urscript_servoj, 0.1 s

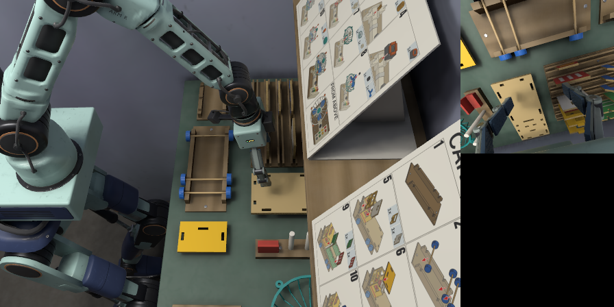R joints -11 30 -2 117 -1 22 10, 513 72 82, 21 1 -98, 0 100 1, 116. Torso joints 344. Base. Camera 515 -562 1024, -8 57 -82, 100 3 -7
servoj([-0.1858, 0.5195, -0.0321, 2.0355, -0.0115, 0.3798, 0.1716])
rq_move(40)
set_torso([0.344])
set_base([0.000, 0.000, 0.0000])

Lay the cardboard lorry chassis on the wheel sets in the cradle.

servoj([-0.0984, 0.5798, -0.0222, 1.9530, -0.0203, 0.3366, 0.1001])
rq_move(15)
